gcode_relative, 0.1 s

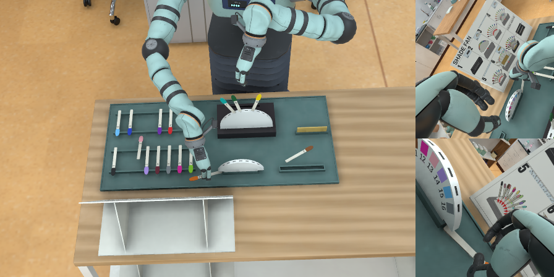R 693 -67 28, 0 0 -100, 91 41 0, 12, tips 14 21 90, 15 55 91, 6 37 62. L 542 45 349, -13 3 -99, -96 24 13, 17, tips 13 -25 104, 20 -54 105, 5 -55 105. Base. Camera 1625 192 1605, -56 -14 -82, -17 98 -6

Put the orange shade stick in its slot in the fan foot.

T1 G91 G1 X0.0 Y0.0 Z0.0 A0.0 B0.0 C0.0 S11.3
T2 G91 G1 X5.7 Y-0.8 Z5.3 A-1.7 B2.4 C4.3 S13.3
T2 M100 (thumb) -0.1 3.3 1.3
T2 M100 (index) 0.0 -1.2 1.1
T2 M100 (middle) 0.0 -1.1 1.1
